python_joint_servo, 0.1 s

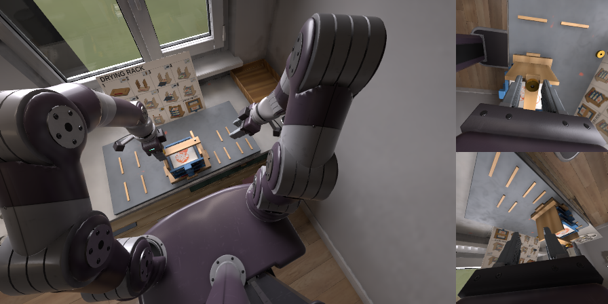R joints 33 -4 30 129 -117 -39 42, 341 -223 226, 37 43 -82, -76 64 0, 48. L joints -20 12 27 104 1 36 -75, 391 66 189, 1 -1 -100, 100 -7 1, 40. Torso joints 710. Base. Camera -1 -28 787, 42 -20 -88, -43 -90 0
right.servo_j([0.581, -0.072, 0.518, 2.248, -2.050, -0.687, 0.735])
right.gripper.move(0.048)
left.servo_j([-0.346, 0.216, 0.466, 1.823, 0.020, 0.626, -1.308])
left.gripper.move(0.040)
torso.move(0.710)
base.move(0.000, 0.000, 0.000)

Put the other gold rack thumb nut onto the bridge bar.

left.servo_j([-0.346, 0.213, 0.462, 1.822, 0.019, 0.635, -1.309])
